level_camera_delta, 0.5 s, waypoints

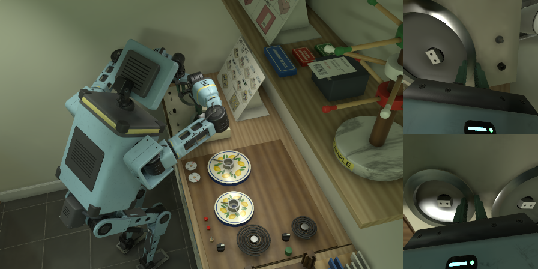R -94 1346 1535, 0 100 1, -46 0 89, 17. L -193 1346 1704, 0 100 0, -96 0 29, 17. Base. Camera 1420, -4 70 71, 100 6 0

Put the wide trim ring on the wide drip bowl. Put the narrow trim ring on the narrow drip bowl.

R500499500500500500515 L500499500500500500510 B500500500
